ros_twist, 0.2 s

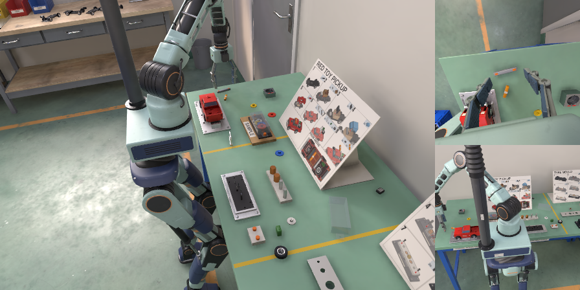R 312 472 54, 0 -1 -100, 99 16 0, 86. Base. Camera 60 -948 835, 10 77 -63, 98 -20 -9

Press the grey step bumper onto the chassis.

twist: {linear: {x: -0.021, y: -0.003, z: -0.099}, angular: {x: 0.00, y: 0.00, z: 0.00}}
gripper: {position: 0.086}
cmd_vel: {linear: {x: 0.000, y: 0.000}, angular: {z: 0.00}}
